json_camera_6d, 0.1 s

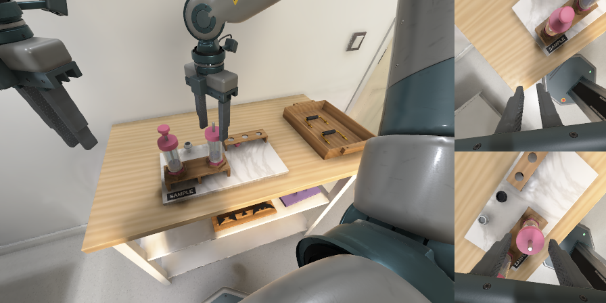R -39 -62 502, -1 71 70, 73 48 -48, 70. L -279 -22 338, 0 71 71, 98 15 -15, 24. Base. Camera 1392, 0 -71 -70
{"right": {"position": [-0.039, -0.062, 0.502], "rotation": [0.685, -0.509, 0.521, 0.729, 0.485, -0.484], "gripper": 0.070}, "left": {"position": [-0.279, -0.022, 0.338], "rotation": [0.209, -0.691, 0.692, 0.978, 0.146, -0.149], "gripper": 0.024}, "base": [0.000, 0.000, 0.000]}

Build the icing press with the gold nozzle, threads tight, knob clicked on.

{"right": {"position": [-0.040, -0.085, 0.479], "rotation": [0.685, -0.508, 0.522, 0.728, 0.485, -0.484], "gripper": 0.070}, "left": {"position": [-0.279, -0.022, 0.338], "rotation": [0.210, -0.690, 0.693, 0.978, 0.146, -0.150], "gripper": 0.024}, "base": [0.000, 0.000, 0.000]}
